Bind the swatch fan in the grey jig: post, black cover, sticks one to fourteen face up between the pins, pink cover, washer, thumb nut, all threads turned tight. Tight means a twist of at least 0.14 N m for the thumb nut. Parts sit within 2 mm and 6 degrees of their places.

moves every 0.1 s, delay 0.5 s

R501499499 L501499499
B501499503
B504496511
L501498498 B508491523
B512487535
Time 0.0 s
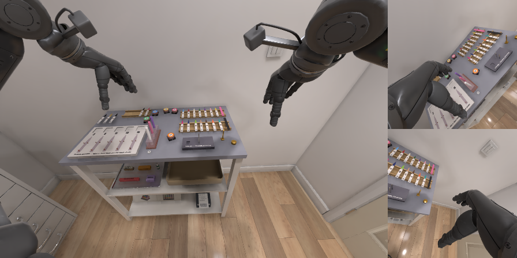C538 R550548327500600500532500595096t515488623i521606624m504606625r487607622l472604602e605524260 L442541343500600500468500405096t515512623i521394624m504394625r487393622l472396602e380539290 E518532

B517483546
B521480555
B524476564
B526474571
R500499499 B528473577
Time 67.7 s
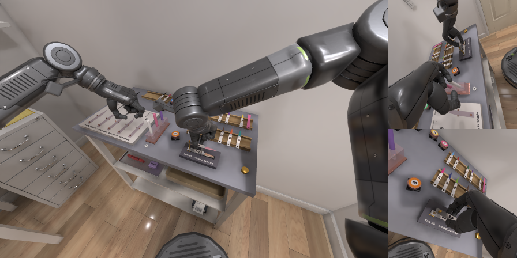C545 R505594324496599486545514588010t514534625i524558626m506560626r490541563l479540557e567511302 L445578340506600500400506494013t517473606i518433607m507457574r491460566l479461559e384551276 E492538

R500510497508501497500
R500515498
R501518499
R502518499
R502511499
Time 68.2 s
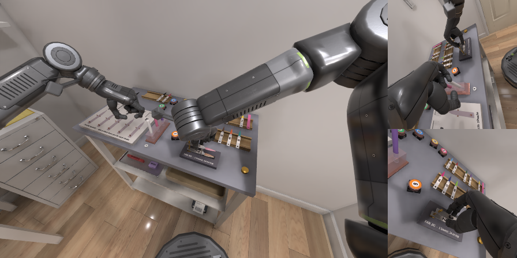C545 R505596324500600500542500591010t514534625i524558626m506560626r490541563l479540557e563510301 L445578340506600500400506494013t517473606i518433607m507457574r491460566l479461559e384551276 E492538

R501504499501500501500
hold
hold
hold
Rt500502499i500499499m500499499
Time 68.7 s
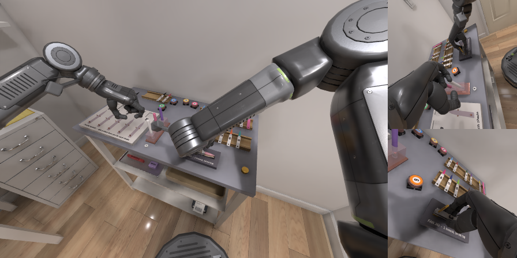C545 R505603324501600503543497590010t514534625i524558626m506560626r490541563l479540557e560513304 L445578340506600500400506494013t517473606i518433607m507457574r491460566l479461559e384551276 E492538

Rt500499500i500500501m500499500
Ri500501500m500501500
Rt500499500i500502500m500502500
Rt500498500i500503499m500503500
Rt500497500i500503500m500503500
Ri500503500r500500501l500500501
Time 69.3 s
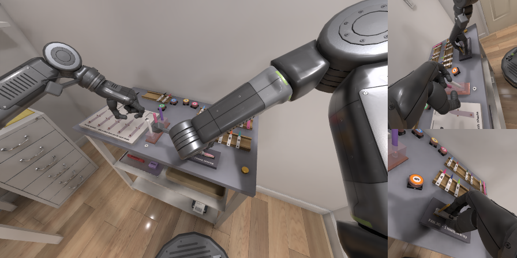C545 R505604324500600504543497590011t514534625i524558626m506560626r490541563l479540557e560514304 L445578340506600500400506494013t517473606i518433607m507457574r491460566l479461559e384551276 E492538

Rt501499500r500500502l500500502
Rm500499500
Rr500500502
R501494499l500499501e500495497
R501484499i500499500e503489493
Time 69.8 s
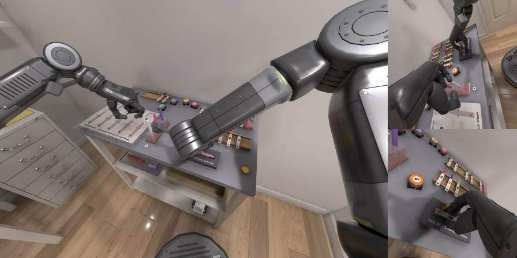C545 R505604324500600504543497590016t514531625i524562626m506563626r490541563l479540557e560514304 L445578340506600500400506494013t517473606i518433607m507457574r491460566l479461559e384551276 E492538

R501471501500497500500
R500463504500493500500
R499465510500486500500
R499475517500478500500
R498487522500471500500e532505496
R498496523500468500500e532510498
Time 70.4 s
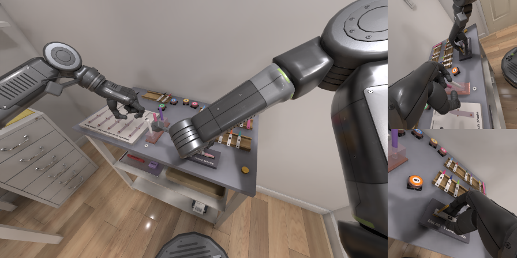C545 R505602324500600504543496590018t515530625i524563626m506563626r490541566l478539559e560512303 L445578340506600500400506494013t517473606i518433607m507457574r491460566l479461559e384551276 E492538

R498502523500468500500e530514500
R498507523500468500500e528520503
R498510523500467500500e526520503
R498511523500467500500
R497511523501467500500
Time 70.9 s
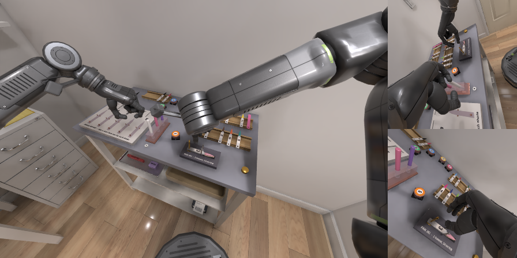C545 R504589330499600504518497598018t515530625i524562626m506563626r490541566l478539559e572508298 L445578340506600500400506494013t517473606i518433607m507457574r491460566l479461559e384551276 E492538

R497512523501468500500
R497512523501468501500
R497511523500468501500
R497510523500468500500e504537513
R498510523501469500500e501545515
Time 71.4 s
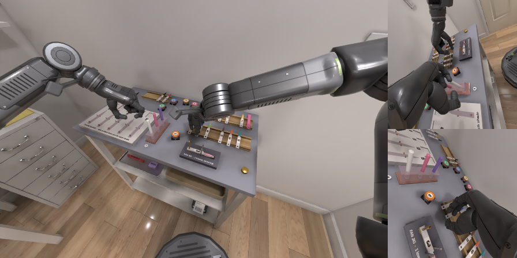C545 R502592341498600502465497594018t515530625i524562626m506563626r490541566l478539559e584516299 L445578340506600500400506494013t517473606i518433607m507457574r491460566l479461559e384551276 E492538

R499510519501472500500
R499507514501478501500
R499504508501485501500
R499501503
hold
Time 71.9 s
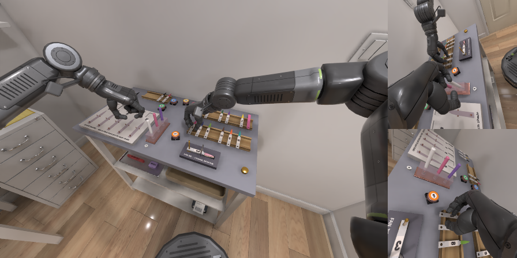C545 R501598353497600501423497564018t515530625i524562626m506563626r490541566l478539559e588528303 L445578340506600500400506494013t517473606i518433607m507457574r491460566l479461559e384551276 E492538

R500499499
hold
hold
R500504499500499499500
R500509499
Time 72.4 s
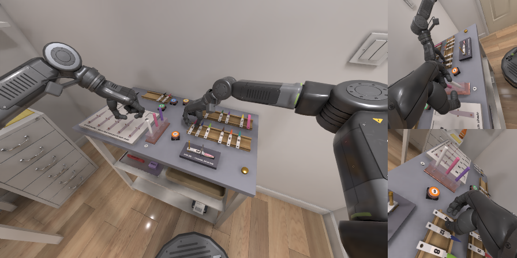C545 R500601359496600501407496537018t515530625i524562626m506563626r490541566l478539559e587542307 L445578339506600500400506494013t517473606i518433607m507457574r491460566l479461559e384551276 E492538

R501512499
R501510499
R501507499
R500505499t500504500i500496500m500497500
Rt500507500i500493500m500494500
Rt500507499i500493499
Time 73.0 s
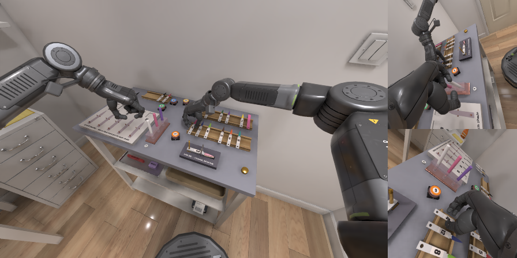C545 R500604359497600501407497536018t515530625i524562626m506563626r490541566l478539559e587543307 L445578340506600500400506494013t517473606i518433607m507457574r491460566l479461559e384551276 E492538

Rt500502499i500496499
R501498499t501505498m500498498r500500499
R501494499r500500498l501500499
R501489499m500499499l501501498
R500484499r500500498
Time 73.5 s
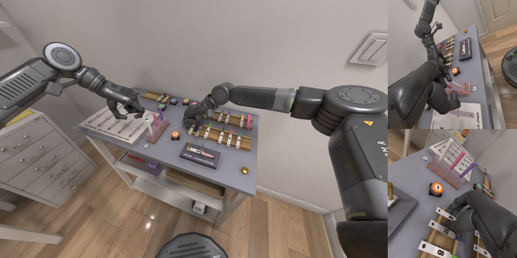C545 R500607359497600501407497536011t515533625i524558626m506559626r490541566l478539559e587545307 L445578340506600500400506494013t517473606i518433607m507457574r491460566l479461559e384551276 E492538

R500482498501501500500e499489499
R501483496501505499500e500482497
R502484492501510497500
R502481485501518495500
R502476479502525493500
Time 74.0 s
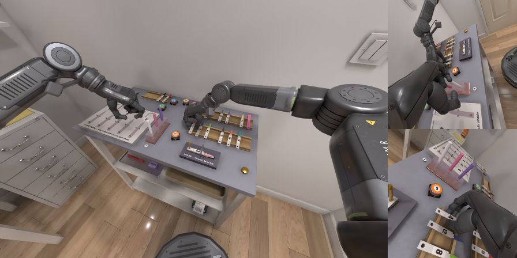C545 R500605359497600501407497536010t515533625i524558626m506559625r490541564l479540558e587544307 L445578340506600500400506494013t517473606i518433607m507457574r491460566l479461559e384551276 E492538

R502472476502530492500
R503472475501533491500
R503477476500534491500
R504484476499533491500e470464490
R504492477498533491500e468470492
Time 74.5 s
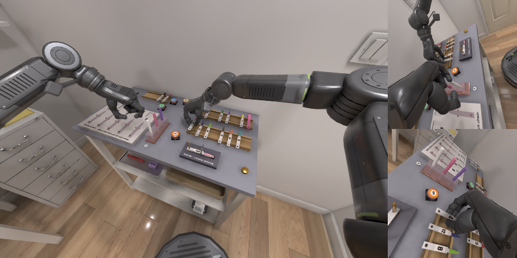C545 R501596356502600502414500551010t515534625i524558626m506559626r490541563l479540557e587534305 L445577339506600500400506494013t517473606i518433607m507457574r491460566l479461559e384551276 E492538

R504496477497533491500e465475494
R504500476496533492500e465482496
R504500476495532493500e466486496
R505501477494531493500e469491498
R505500478493532493500e475498502
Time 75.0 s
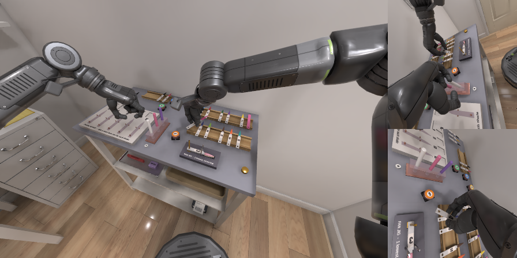C545 R503586345517599498451510587010t515534625i524558626m506559626r490541563l479540557e579512299 L445578340506600500400506494013t517473606i518433607m507457574r491460566l479461559e384551276 E492538

R506500478493531494500e483506507
R506501478492530495500e490513511
R505500482494524497500e496514511
R504500487495517498500e498511508
R503499492497509499500e499506504
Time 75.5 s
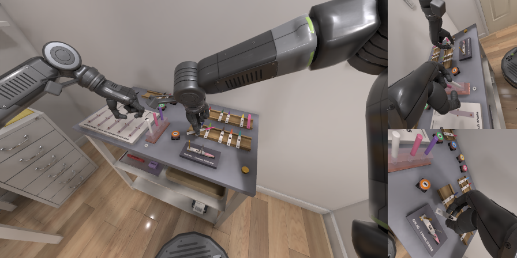C545 R505586333523595480503520598010t515534625i524558626m506559626r490541563l479540557e564503296 L445577339506600500400506494013t517473606i518433607m507457574r491460566l479461559e384551276 E492538

hold
R501499499500501500500
hold
R501500500500500500500
R499500499500501500500
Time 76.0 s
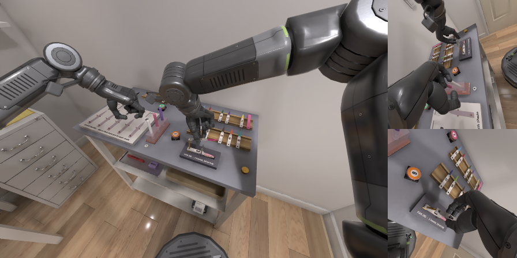C545 R506587325517591462542528586010t515534625i524558626m506559626r490541563l479540557e559507300 L445578340506600500400506494013t517473606i518433607m507457574r491460566l479461559e384551276 E492538

R496500500501505500500
R495501500502507500500
R496502500e494506504
R499503500e499509506
R500504500e502511507
R501504500e502509506
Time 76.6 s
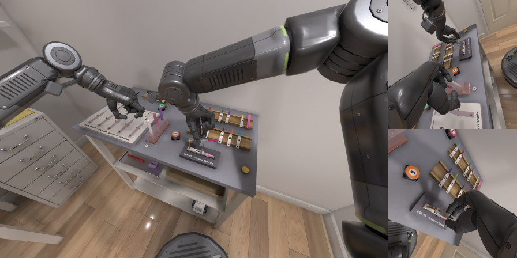C545 R506587324516591461545528585010t515534625i524558626m506559626r490541563l479540557e558508301 L445578340506600500400506494013t517473606i518433607m507457574r491460566l479461559e384551276 E492538

R501504499500501500500e500507504
R501503500500502500500e499505503
R500503500500503500500
R500503500
R500504499500502500500
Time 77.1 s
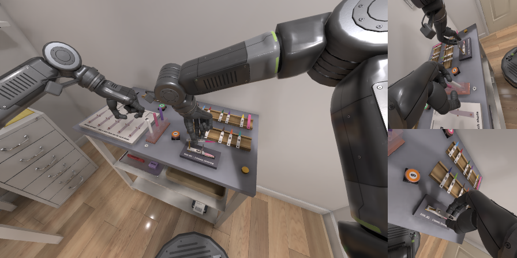C545 R504588325514591462549527583010t515534625i524558626m506559626r490541563l479540557e557510302 L445578340506600500400506494013t517473606i518433607m507457574r491460566l479461559e384551276 E492538

R501504499501501500500
R501502499502500501500
R502501498506499503500
R504501497511497506500
R505502496514496509500
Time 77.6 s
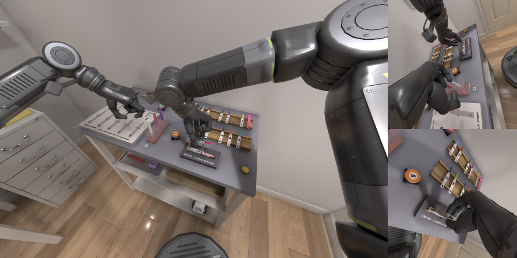C545 R504590325513591461552527581010t515534625i524558626m506559626r490541563l479540557e557513304 L445577339506600500400506494013t517473606i518433607m507457574r491460566l479461559e384551276 E492538

R505503495515496511500
R504504496512497512500
R503504497509498510500
R502503498506498506500
R502502499504497503500
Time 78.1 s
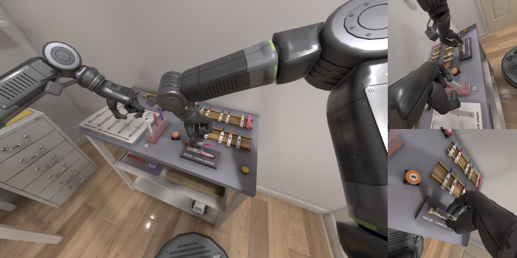C545 R504592325511594468550523583010t515534625i524558626m506559626r490541563l479540557e559512303 L445578339506600500400506494013t517473606i518433607m507457574r491460566l479461559e384551276 E492538

R501502499504497501500
R501501499507497499500e495495498
R501502497510498497500
R500502497511500495500
R499506497510501496500
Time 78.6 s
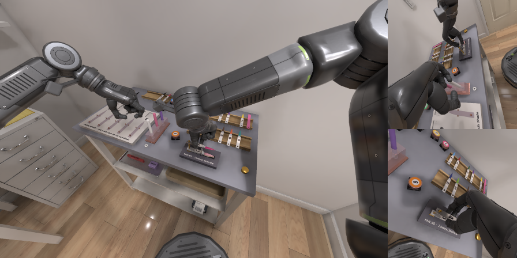C545 R505594324497599486543514589010t515534625i524558626m506559626r490541563l479540557e567511301 L445578340506600500400506494013t517473606i518433607m507457574r491460566l479461559e384551276 E492538

R500511498
R501515498
R502517499
R501513499500500501500
R501508499
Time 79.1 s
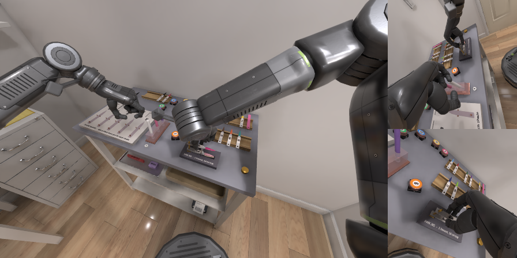C545 R505596324500600498540502592010t515534625i524558626m506559626r490541563l479540557e564509301 L445578340506600500400506494013t517473606i518433607m507457574r491460566l479461559e384551276 E492538

hold
hold
hold
Rt501504499l500500499
Rt500501500i500499500m500499500l500500499
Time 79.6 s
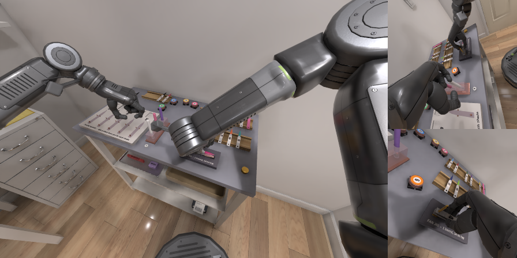C545 R505603324501600503541497591010t515534625i524558626m506559626r490541563l479540557e560512303 L445578340506600500400506494013t517473606i518433607m507457574r491460566l479461559e384551276 E492538

Rt500499500i500501500m500501500l500500501
Rt500499500i500501500l500500501
Rt500498500i500502500m500502500
Rt500498500i500503500m500503500
Rt500497500i500504500m500503500
Rt500499500r500500502l501500501
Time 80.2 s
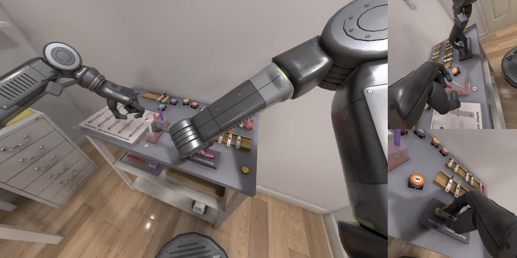C545 R505603324501600503541497591010t515533625i525558626m506559626r490541563l479540557e560512303 L445578340506600500400506494013t517473606i518433607m507457574r491460566l479461559e384551276 E492538

Rl500500501
Ri499500500r500500502l500500501
R501498499t500501500l500499501
R501490499i499500499r500500501e501492495
R502480500
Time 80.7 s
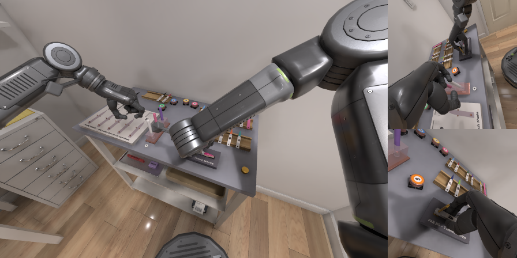C545 R505603324501600503541497591017t515530625i525562626m506563626r490541563l478540557e560512303 L445578340506600500400506494013t517473606i518433607m507457574r491460566l479461559e384551276 E492538

R503468506501496500500
R505464513500490500500
R507469525500481500500
R509481534500475500500
R511493540500470500500e543512496
R512499542500469501500e541519498
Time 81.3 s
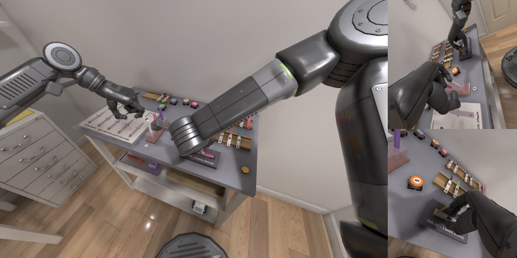C545 R505599324501600503541497591017t515531625i523563625m506563626r490540566l478539559e562508301 L445578340506600500400506494013t517473606i518433607m507457574r491460566l479461559e384551276 E492538

R512504542500468501500e537522499
R512508543500468500500e531525502
R511511543501467500500e527529504
R511512543501467500500e523538508
R511512541501469501500
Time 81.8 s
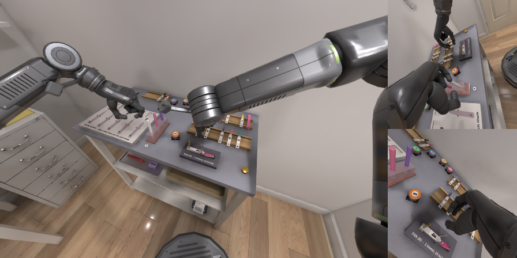C545 R508589337500600503511497599018t515531625i523563625m506563626r490540566l478539559e576509298 L445578340506600500400506494013t517473606i518433607m507457574r491460566l479461559e384551276 E492538

R511511539500471501500
R510509538501472501500
R509509538501471500500e496546516
R510510539501470500500e489554518
R511511540501470500500e476553521
